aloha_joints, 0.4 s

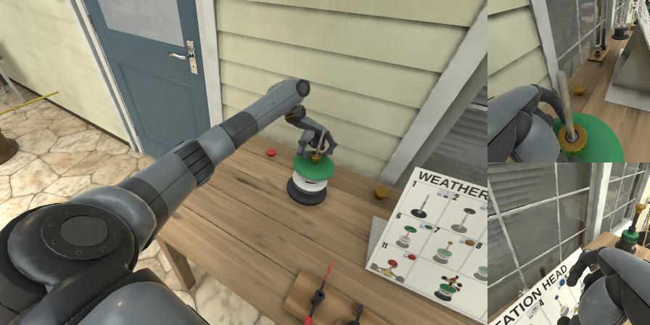R joints 23 68 -13 126 39 -89 115, 596 -324 1082, 46 34 -82, 48 -87 -9, 25, tips 17 18 108, 26 74 109, 6 44 75, -13 40 67. L joints 51 34 -24 61 83 -79 -14, 677 172 917, -35 -32 -88, -76 65 6, 27, tips 17 -16 109, 26 -74 110, 6 -44 65, -13 -42 58. Torso joints 644. Base. Head 36 44. Camera 117 48 1402, 58 42 -70, 58 -81 0
[0.897, 0.602, -0.410, 1.073, 1.446, -1.382, -0.240, 0.28, 0.017, -0.016, 0.109, 0.026, -0.074, 0.110, 0.006, -0.044, 0.065, -0.013, -0.042, 0.058, 0.395, 1.185, -0.225, 2.195, 0.674, -1.561, 1.999, 0.26, 0.017, 0.018, 0.108, 0.026, 0.074, 0.109, 0.006, 0.044, 0.075, -0.013, 0.040, 0.067, 0.644, 0.000, 0.000, 0.000, 0.622, 0.768]

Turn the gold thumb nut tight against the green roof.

[0.604, 0.692, -0.419, 1.580, 0.999, -1.123, 0.612, 0.30, 0.017, -0.015, 0.107, 0.027, -0.077, 0.109, 0.006, -0.044, 0.074, -0.013, -0.041, 0.065, 0.394, 1.185, -0.225, 2.193, 0.673, -1.560, 1.998, 0.26, 0.017, 0.018, 0.108, 0.027, 0.074, 0.109, 0.006, 0.044, 0.075, -0.013, 0.041, 0.066, 0.644, 0.000, 0.000, 0.000, 0.621, 0.768]
